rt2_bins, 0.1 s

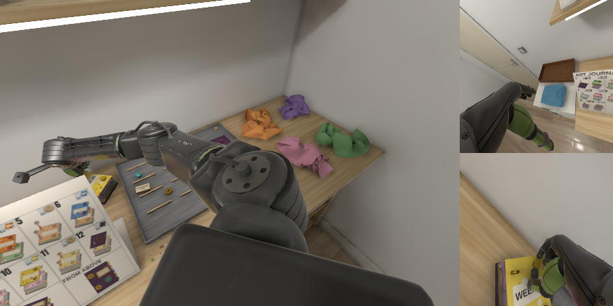R 668 -381 48, -3 -6 -100, 86 -51 0, 11, tips 17 28 107, 17 66 108, 6 44 72, -10 40 64, -21 39 57. L 497 222 524, 0 0 -100, -100 0 0, 96, tips 15 12 123, 21 -106 124, 4 -106 125, -13 -107 122, -28 -104 102. Base. Head -75 45. Camera 45 -79 620, 18 -69 -70, -97 -26 0

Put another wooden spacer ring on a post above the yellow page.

0 128 128 128 128 128 128 224 128 128 128 128 128 128 128 128 128 128 128 129 128 128 128 128 128 128 128 128 128 0 128 128 128 128 128 128 128 128 128 128 128 128 128 128 128 128 128 128 128 128
